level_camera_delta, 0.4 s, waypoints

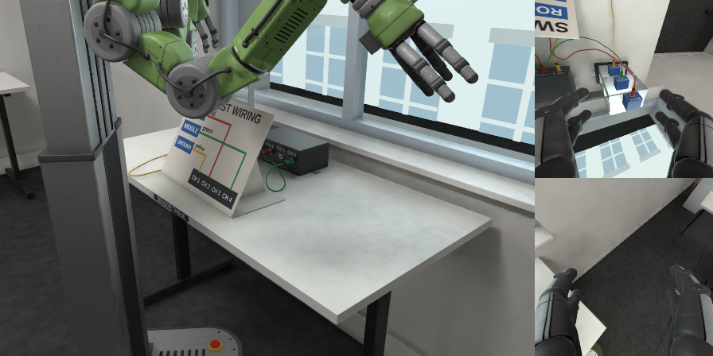R 264 147 707, 67 71 -23, -14 -18 -97, 126, tips 18 -74 147, 18 74 147, -18 74 147, -18 -74 147. L -225 193 1641, 2 87 50, -65 -37 66, 99, tips 19 58 147, 18 -57 146, -18 -57 147, -18 57 147. Base. Camera 609, 0 39 92, 100 0 0

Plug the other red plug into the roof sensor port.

done
